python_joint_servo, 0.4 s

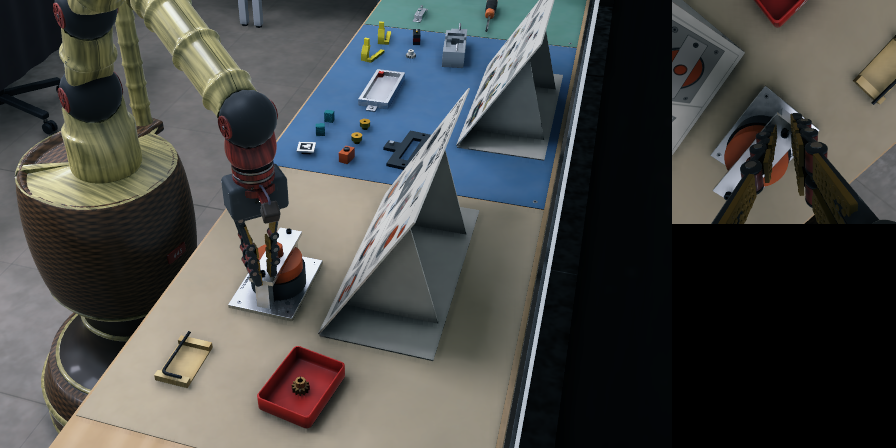R joints 22 21 21 72 0 66 -167, 642 -247 92, 0 0 -100, -58 -81 0, 17. Torso joints 22. Base. Camera 1268 -1045 933, -41 68 -60, 86 51 -2
arm.servo_j([0.386, 0.365, 0.359, 1.256, 0.003, 1.159, -2.907])
arm.gripper.move(0.017)
torso.move(0.022)
base.move(0.000, 0.000, 0.000)

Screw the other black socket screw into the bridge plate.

arm.servo_j([0.387, 0.364, 0.359, 1.257, 0.004, 1.159, -2.894])
arm.gripper.move(0.007)
